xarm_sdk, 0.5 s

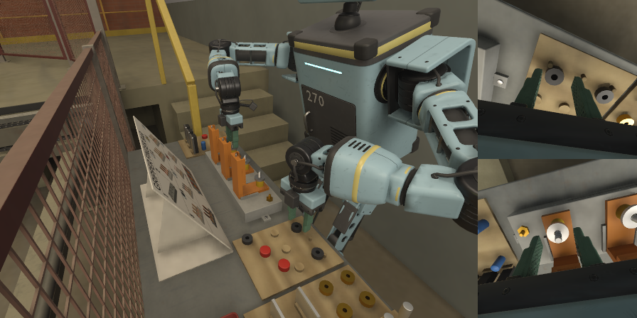R 379 -164 97, 0 0 -100, 0 100 0, 47. L 353 243 37, -1 1 -100, -17 99 1, 44. Base. Camera 683 643 546, -32 -79 -52, -92 40 -4
right.set_servo_cartesian([378.5, -164.3, 97.3, 179.8, -0.2, -179.8])
right.set_gripper_position(360)
left.set_servo_cartesian([353.4, 242.7, 36.6, 179.6, -0.4, -170.3])
left.set_gripper_position(342)
base.move(0.0, 0.0, 0.0)

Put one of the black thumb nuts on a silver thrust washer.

right.set_servo_cartesian([372.7, -240.2, 139.0, 179.8, -0.3, -179.7])
left.set_servo_cartesian([352.7, 248.8, 65.8, 178.5, -0.6, -169.8])
base.move(0.0, 0.1, 0.0)
